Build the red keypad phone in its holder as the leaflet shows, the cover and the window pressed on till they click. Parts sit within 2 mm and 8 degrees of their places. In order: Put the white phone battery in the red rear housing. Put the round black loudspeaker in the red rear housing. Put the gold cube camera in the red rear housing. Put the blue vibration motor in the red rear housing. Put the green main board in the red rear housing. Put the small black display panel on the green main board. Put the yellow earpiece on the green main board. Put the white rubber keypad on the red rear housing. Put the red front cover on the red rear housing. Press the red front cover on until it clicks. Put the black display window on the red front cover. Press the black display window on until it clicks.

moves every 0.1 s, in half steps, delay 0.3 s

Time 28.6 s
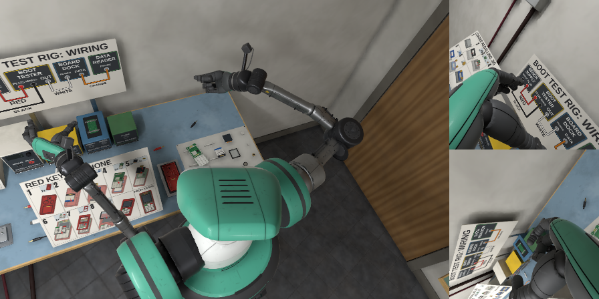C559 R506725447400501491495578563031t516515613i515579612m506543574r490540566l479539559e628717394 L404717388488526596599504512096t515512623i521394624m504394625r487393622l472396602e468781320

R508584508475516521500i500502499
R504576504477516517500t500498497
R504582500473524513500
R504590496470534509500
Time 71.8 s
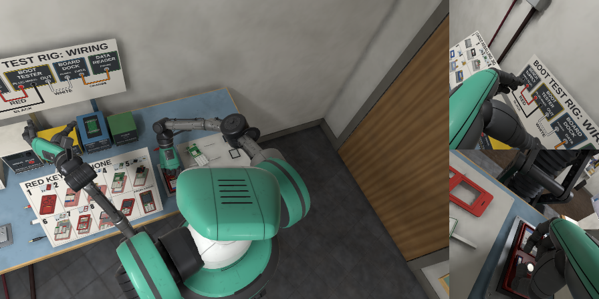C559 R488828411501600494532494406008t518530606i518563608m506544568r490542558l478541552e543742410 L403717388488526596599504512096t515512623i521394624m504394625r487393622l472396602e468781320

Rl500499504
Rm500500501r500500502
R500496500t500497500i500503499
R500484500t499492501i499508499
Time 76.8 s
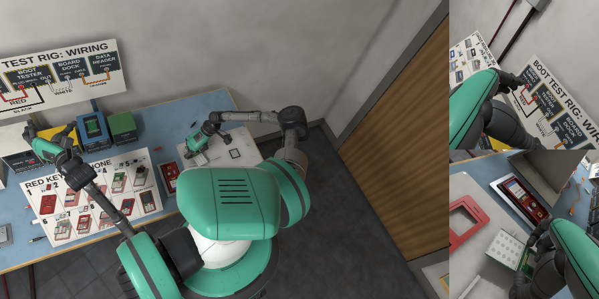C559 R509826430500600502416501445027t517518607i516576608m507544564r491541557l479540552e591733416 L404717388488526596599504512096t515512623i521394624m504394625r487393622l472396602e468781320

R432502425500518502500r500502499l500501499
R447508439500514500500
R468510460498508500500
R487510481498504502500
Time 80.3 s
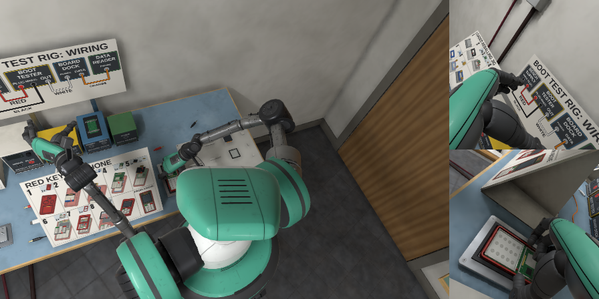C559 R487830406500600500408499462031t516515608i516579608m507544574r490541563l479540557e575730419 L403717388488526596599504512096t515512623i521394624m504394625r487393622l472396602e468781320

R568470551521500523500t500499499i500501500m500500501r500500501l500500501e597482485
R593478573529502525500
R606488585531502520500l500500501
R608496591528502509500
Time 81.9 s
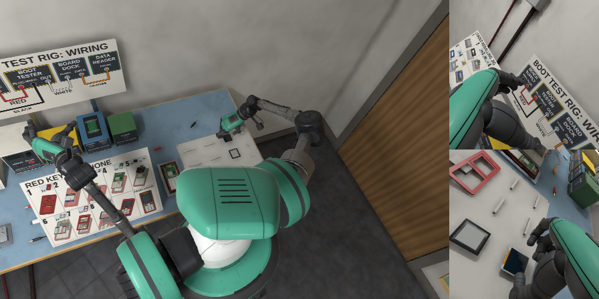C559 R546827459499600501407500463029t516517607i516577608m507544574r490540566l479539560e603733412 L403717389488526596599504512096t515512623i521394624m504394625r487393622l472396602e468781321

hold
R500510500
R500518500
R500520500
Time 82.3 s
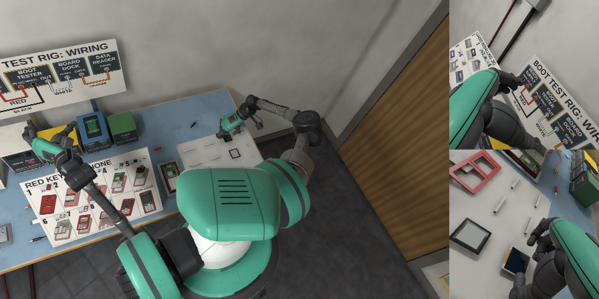C559 R546827459500600501407501463029t516517607i516577608m507544574r490540566l479539560e603733412 L404717388488526596599504512096t515512623i521394624m504394625r487393622l472396602e468781320

R500518500
R500514498
R500508500
hold
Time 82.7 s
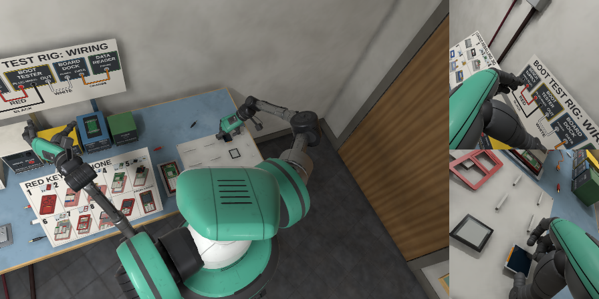C559 R546831459500600500407501463029t516517607i516577608m507544574r490540566l479539560e601735412 L403717388488526596599504512096t515512623i521394624m504394625r487393622l472396602e468781320

hold
hold
Rt500505500i500495500
hold
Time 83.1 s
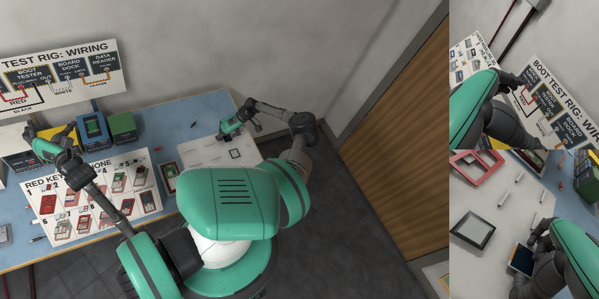C559 R546832459500600501407501463029t516517607i516577608m507544574r490540566l479539560e601736412 L403717388488526596599504512096t515512623i521394624m504394625r487393622l472396602e468781320

Ri501495500
Rt501503500i501495500
Rt500499499i500499499
Rt500501499i500497499m500500499r500500499l500500499
Rt500504498i501495498m500500497r500500497l501500497
Rt500506499
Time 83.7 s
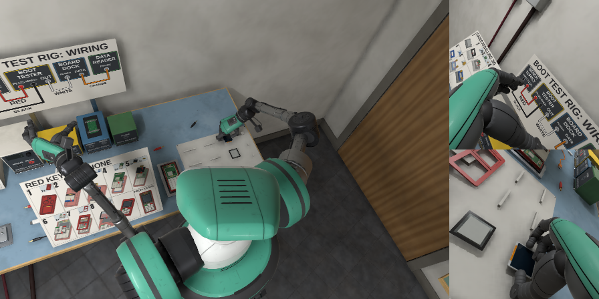C559 R546832459500600501407501463023t516520607i517572608m507544574r490540566l479539560e601736412 L403717388488526596599504512096t515512623i521394624m504394625r487393622l472396602e468781320

Ri501493498m500500497r500500497
Rt500507498m500500497r500500497l501500497
Rm500500497
Rm500500497r500500497
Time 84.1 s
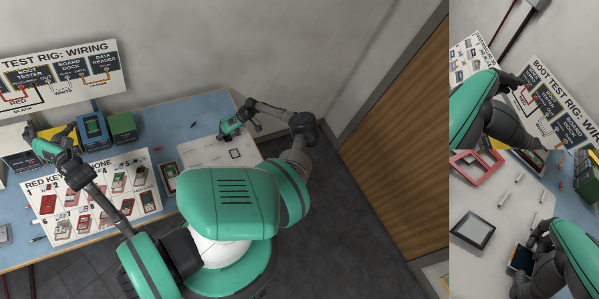C559 R546832459500600501407501463023t516520607i517572608m507544571r490540563l479539557e601736412 L403717388488526596599504512096t515512623i521394624m504394625r487393622l472396602e468781320

Rm500500497r500500497l500500498
R500492500
R500480498m500500497r500501497l500500498
R485474487
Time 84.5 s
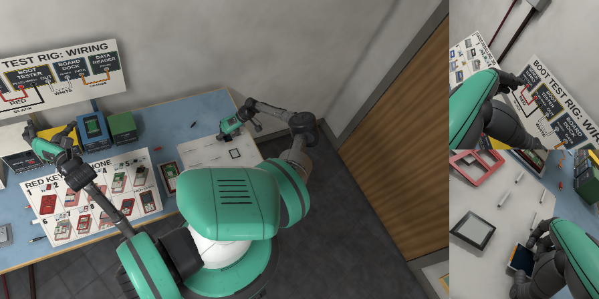C559 R546832459500600501407501463023t516520607i517572608m507544567r491540560l479539554e601736412 L403717388488526596599504512096t515512623i521394624m504394625r487393622l472396602e468781320

R461474470
R432480449i501492498m500501498r499501499l500501499e504478502
R409488428e494480506
R392494417e482488509
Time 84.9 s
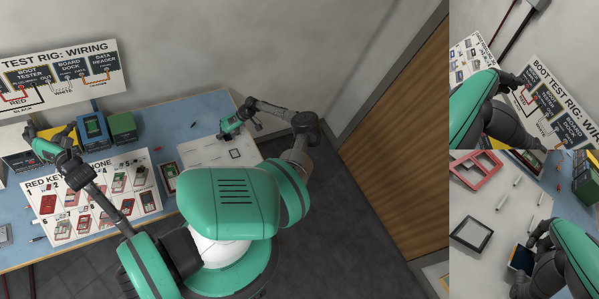C559 R544828457500600501407501463023t516520607i517572608m507544565r491541557l479539552e603733412 L404717389488526596599504512096t515512623i521394624m504394625r487393622l472396602e468781320

R388496413500502500500r500502499l500501499e469494515
R388498413e457496518
R390498413e443496521
R388498413e429492523
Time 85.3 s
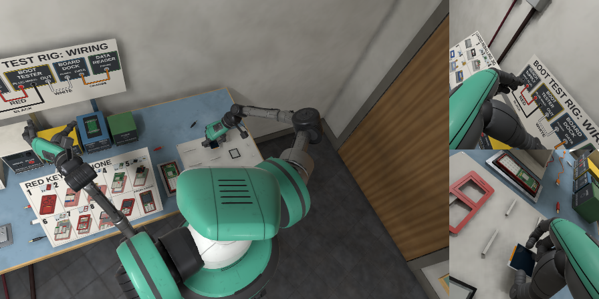C559 R523826441501600501407501463023t516520607i517572608m507545563r490541557l479540552e599730414 L403717388487526596599504512096t515512623i521394624m504394625r487393622l472396602e468781320

R390500415e415490522
R402502423e413490516
R421508438e424494508
R450510460e444498503
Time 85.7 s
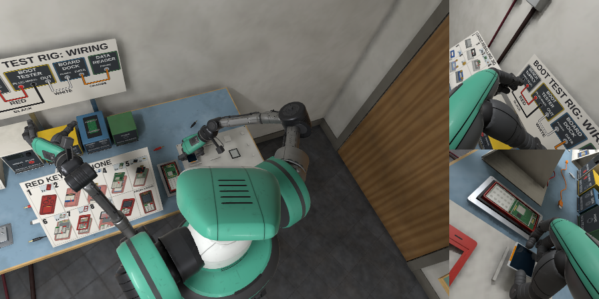C559 R499826423501600501407501463023t516520607i517572608m507545563r490543556l478541551e584728419 L404717388487526596599504512096t515512623i521394624m504394625r487393622l472396602e468781320

R479512483
R496506496
R500502500
hold
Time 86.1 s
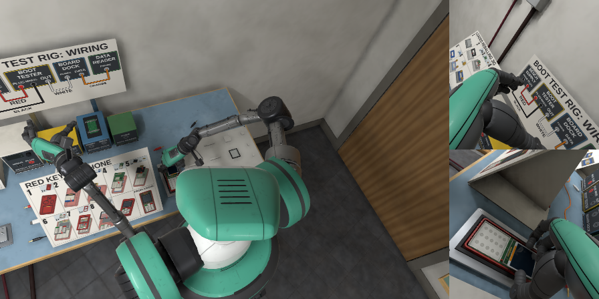C559 R484828411501600501407501463023t516520607i517572608m507545563r490543556l478541551e572728420 L403717388488526596599504512096t515512623i521394624m504394625r487393622l472396602e468781320

hold
R500502500496500502500
R500506502492500502500
R502508502492500502500
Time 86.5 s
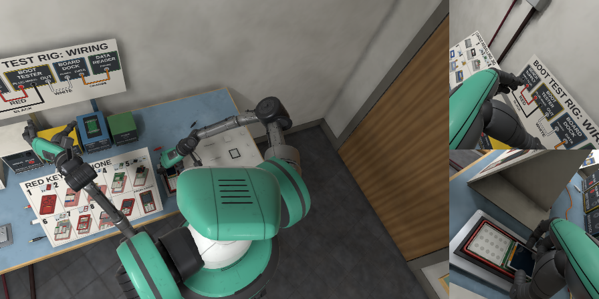C559 R484829411500600501407500463023t516520607i517572608m507545563r490543556l478541551e572728420 L404717388488526596599504512096t515512623i521394624m504394625r487393622l472396602e468781320

R502506500
hold
hold
hold
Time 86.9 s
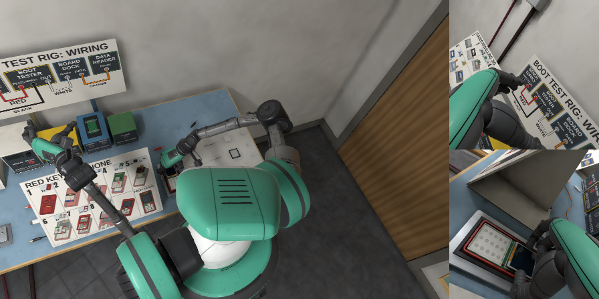C559 R484830411499600496407498464023t516520607i517572608m507545563r490543556l478541551e573733419 L404717389488526596599504512096t515512623i521394624m504394625r487393622l472396602e468781320

Rt500503499i501496498
Rt501500500i500499500
Rt500499500i500501500
Rt500498500i500502500
Rt498497500i499503500
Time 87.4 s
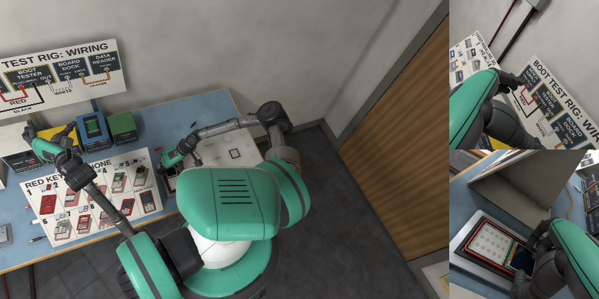C559 R484830411499600496407498464023t517520607i517572608m507545563r490543556l478541551e574733419 L403717388488526596599504512096t515512623i521394624m504394625r487393622l472396602e468781320

Rt500499500m500499504r500499502l500499502
Rm500499506l501498503
hold
Rm500500503r500500502l501499502
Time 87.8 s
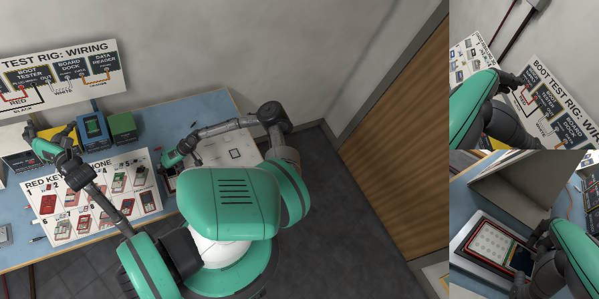C559 R484830411499600496407498464027t516518607i516575608m507544565r490542557l478541552e574733419 L403717388488526596599504512096t515512623i521394624m504394625r487393622l472396602e468781320

Rm500500502r500500502l500500502
Rm500500501
Rr500500502
Rl500500501
Rr500499501
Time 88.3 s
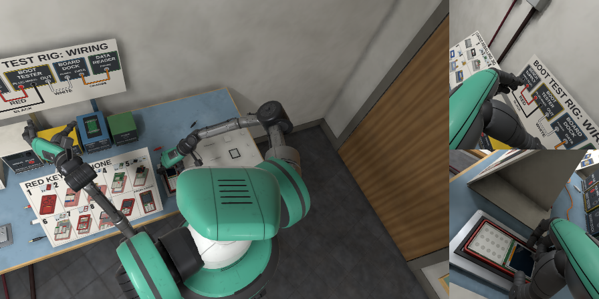C559 R484830411499600496407498464026t517518607i516575608m507544570r490542560l479539555e574733419 L403717388488526596599504512096t515512623i521394624m504394625r487393622l472396602e468781320

R500492500t500506499i501494499m500500505r500498505l500500504
R500476500t501511499
R516468503504500502500t501510500
R546468504508500506500i501495500
R580476506514502511500i500495500
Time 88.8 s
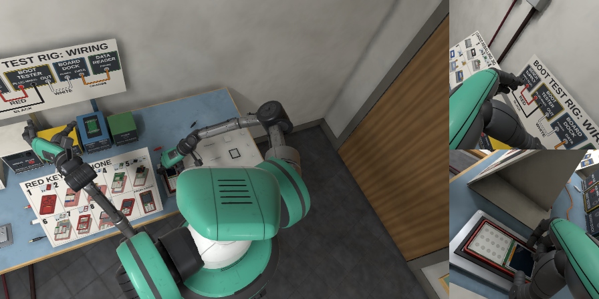C559 R484829411499600496407498463022t517521606i517572608m507543572r490540563l478539557e574731419 L403717388488526596599504512096t515512623i521394624m504394625r487393622l472396602e468781320

R608484505517502515500t500498500
R622490506515500513500t500499500i500498500e640502455
R626496508514500507500t499497500i500499500e639508439
R628500512512502501500t500502499i501496499m500500498r500501499l501500499e619500432
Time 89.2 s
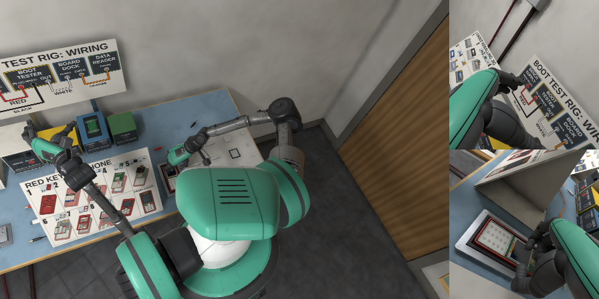C559 R496823413493600504407495464010t518529607i517566608m507544575r490540566l478539559e592725417 L403717389488526596599504512096t515512623i521394624m504394625r487393622l472396602e468781320

R626500512510502496500t500501500i500499500m500500499r500501500l501500500e602490429
R626502512508502494500t500504499i500497499m500500499r500500499e590484424
R626502512506502492500t500501500i499502500m500500501r500500501l500500501e578484422
R628502512504502492500e568484419
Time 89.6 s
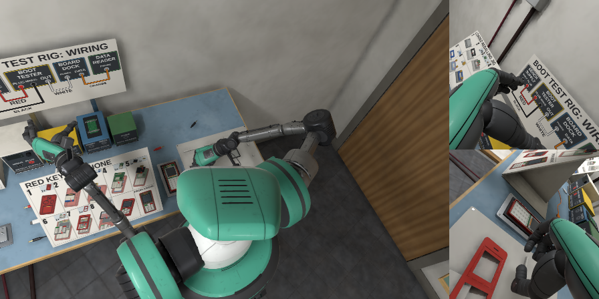C559 R523822415489598515407495464010t517528606i518563607m507544574r490540565l479539559e619725403 L404717388488526596599504512096t515512623i521394624m504394625r487393622l472396602e468781320

R625502514502502492500i500502501e558484421
R625502516498502492500e546488426
R625506516492500492500e531490439
R613516513486500493500e516498465
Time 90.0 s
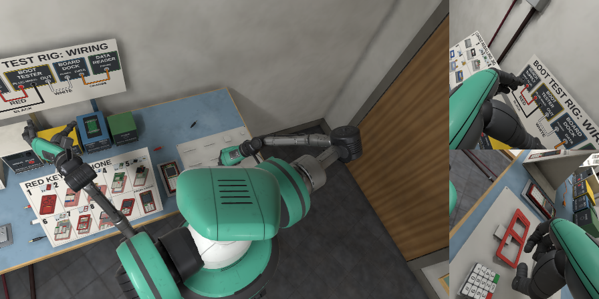C559 R551822418494598520406501466009t517530606i518564607m507544574r490540566l479539560e634722385 L404717388488526596599504512096t515512623i521394624m504394625r487393622l472396602e468781320

R591528514484502497500
R560532511486502499500
R526524507492500500500
R506514502496500498500e493494520
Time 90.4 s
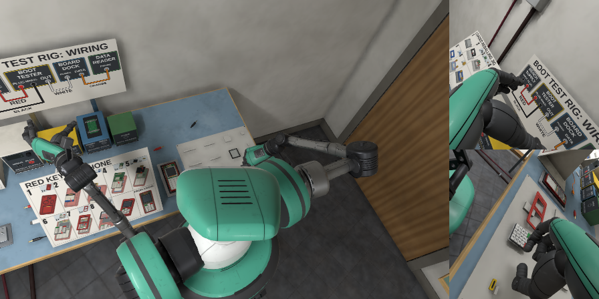C559 R576824421498599514406503467009t517530606i518565608m507544574r490540566l479539560e638721377 L404717388488526596599504512096t515512623i521394624m504394625r487393622l472396602e468781320

hold
hold
hold
hold
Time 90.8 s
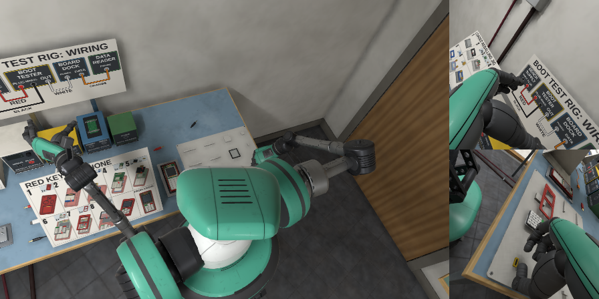C559 R582829422498600508406501467009t517530606i518565608m507544574r490540566l479539560e637721381 L403717389488526596599504512096t515512623i521394624m504394625r487393622l472396602e468781320

R500508500
R500516500
R500520500
R500518502
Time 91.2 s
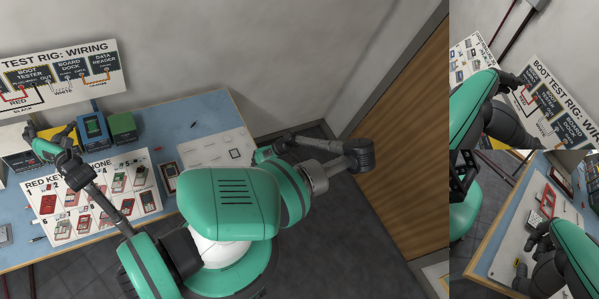C559 R582829421499600508406501467009t517530606i518565608m507544574r490540566l479539560e637721381 L404717388488526596599504512096t515512623i521394624m504394625r487393622l472396602e468781320

R500512500
R500508500
hold
hold
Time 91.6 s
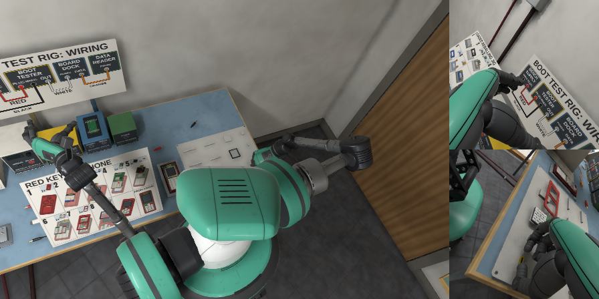C559 R582833422499600508406501467009t517530606i518565608m507544574r490540566l479539560e635722384 L403717388488526596599504512096t515512623i521394624m504394625r487393622l472396602e468781320

hold
Rt500505500i500495500
hold
Ri500495500
Ri501495500
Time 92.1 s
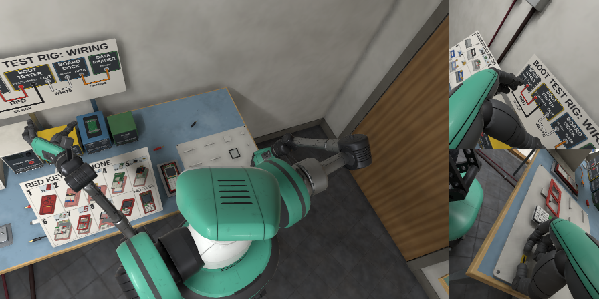C559 R582834422499600508406501467008t517530606i518564608m507544574r490540566l479539560e635722384 L403717388488526596599504512096t515512623i521394624m504394625r487393622l472396602e468781320

Rt500498500i500498499
Rt501501498i501496497m500500498r500500498l500500499
Rt501504497i501495497m500500497r500500497l500500497
Rt501505497m500500497l501500497
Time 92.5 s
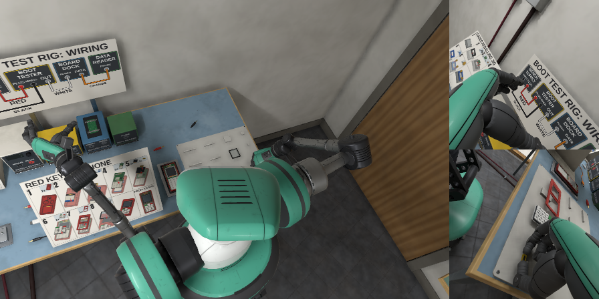C559 R582834422499600508406501467004t517533607i518560609m507544574r490540566l479539560e635722384 L403717388488526596599504512096t515512623i521394624m504394625r487393622l472396602e468781320

Rt500507497i501494498m500500497r500500497
Ri501493497m500500497r500500497l501501498
Rm500500497l500500498
Rm500500497r500500497l500500498
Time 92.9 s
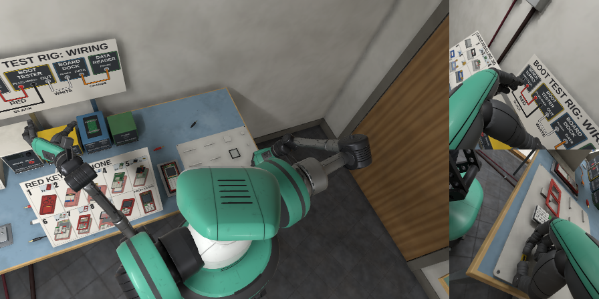C559 R582834422499600508406501467004t518533606i518560608m507544571r490540563l479539557e635722384 L403717388488526596599504512096t515512623i521394624m504394625r487393622l472396602e468781320

Rm500500497l500500498
R500492500m500500497r500500497l500501498
R500476500
R482468499500500502500m500500497r499501498l500501498
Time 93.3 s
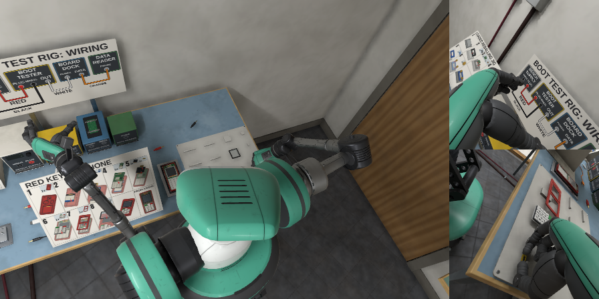C559 R582834422499600508406501467004t518533606i518559608m507544567r491540559l479540554e635722384 L403717388488526596599504512096t515512623i521394624m504394625r487393622l472396602e468781320

R454468496
R422474496498500500500
R392484497m500501499r500501499l500501499
R374492498496500500500
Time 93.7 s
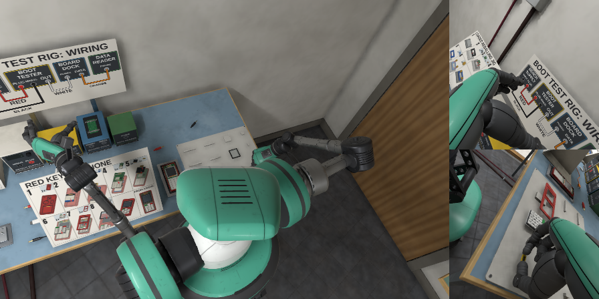C559 R575827421498600508406501467004t518533607i518559608m507544563r490541557l478541552e636721382 L404717388488526596599504512096t515512623i521394624m504394625r487393622l472396602e468781320

R370496496
R370496496498500500500r500501499
R370498496498500500500
R370498496498502502500
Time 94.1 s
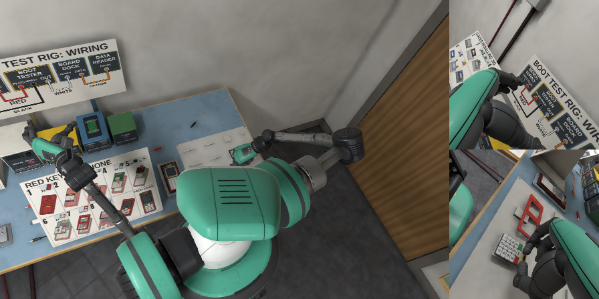C559 R552826421498600506406500467004t518533607i518559608m507545563r490542556l478542551e628724394 L403717389487526596599504512096t515512623i521394624m504394625r487393622l472396602e468781320

R372498496498502502500
R372498496498500502500e399510559
R370500498498500500500
R370500498498502500500
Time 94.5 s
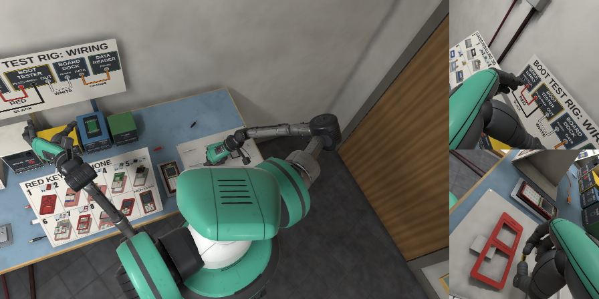C559 R524826420498600504405499468004t518533607i518559608m507545563r490542556l478542551e611728408 L404717388487526596599504512096t515512623i521394624m504394625r487393622l472396602e468781320

R372500496498502500500
R386502497498500502500e397514519
R408508498498500502500
R442512501
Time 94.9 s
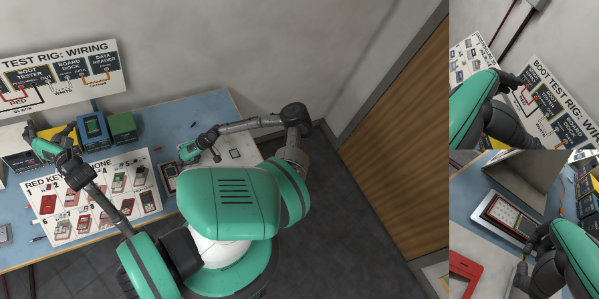C559 R495826419498600501405499468004t518533607i518559608m507545563r490542556l478542551e586730418 L403717388487526596599504512096t515512623i521394624m504394625r487393622l472396602e468781320

R474512501
R496508502
hold
hold
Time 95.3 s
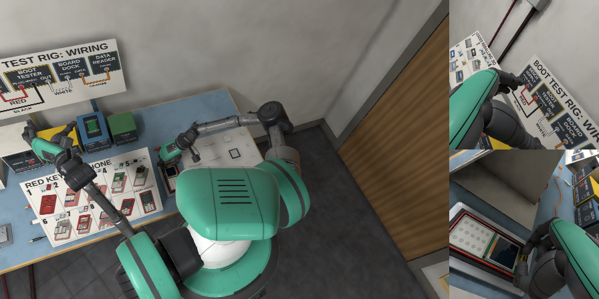C559 R481828418498600499405498468004t518533607i518559608m507545563r490542556l478542551e573734419 L403717388488526596599504512096t515512623i521394624m504394625r487393622l472396602e468781320

hold
R500504500500502500500
R500506500500504500500
R502506500
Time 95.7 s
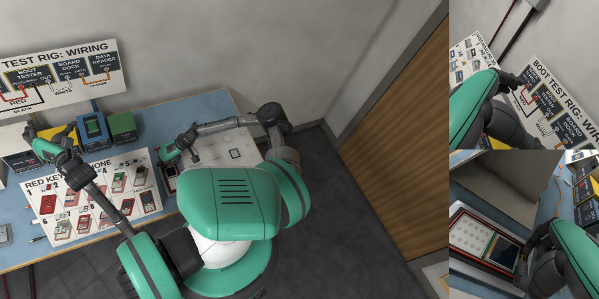C559 R481829418497600500405497468004t518533607i518559608m507545563r490542556l478542551e573734419 L403717388488526596599504512096t515512623i521394624m504394625r487393622l472396602e468781320

R500506500
hold
R500500498
hold
